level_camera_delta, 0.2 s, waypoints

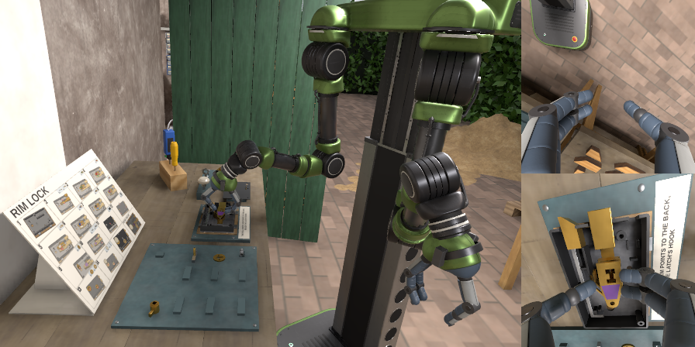R -108 583 1081, -9 100 -3, 100 9 -3, 28, tips 0 -23 129, 12 22 130, -12 23 130. L 339 434 492, 0 100 0, 53 0 -85, 43, tips 0 31 145, 12 -29 146, -12 -30 146. Base. Camera 616, 2 37 93, 100 -6 0

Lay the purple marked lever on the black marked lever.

R500504500500500500486t500505498i500496499m500496499 L500500500500499499500t500500500i500500500m500501500 B500500500
